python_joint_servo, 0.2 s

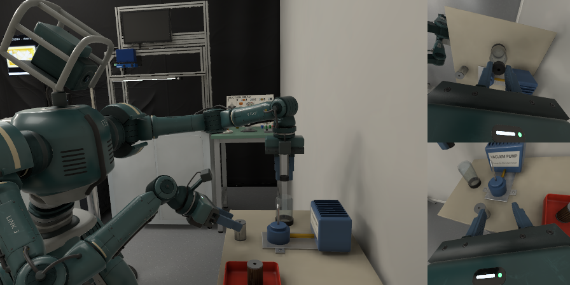R joints 49 16 -65 109 -158 62 36, 486 103 84, 61 59 -53, 69 -72 0, 56. L joints 90 43 -77 68 -95 103 131, 566 323 149, 0 0 -100, 96 29 0, 27. Torso joints 335. Base. Camera 814 -642 457, -44 88 -20, 90 44 -4
right.servo_j([0.858, 0.271, -1.139, 1.909, -2.761, 1.089, 0.637])
right.gripper.move(0.056)
left.servo_j([1.574, 0.745, -1.341, 1.179, -1.660, 1.789, 2.292])
left.gripper.move(0.027)
torso.move(0.335)
base.move(0.000, 0.000, 0.000)

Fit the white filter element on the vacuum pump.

right.servo_j([0.859, 0.211, -1.188, 1.913, -2.788, 1.105, 0.655])
left.servo_j([1.573, 0.746, -1.341, 1.179, -1.660, 1.788, 2.293])
left.gripper.move(0.000)
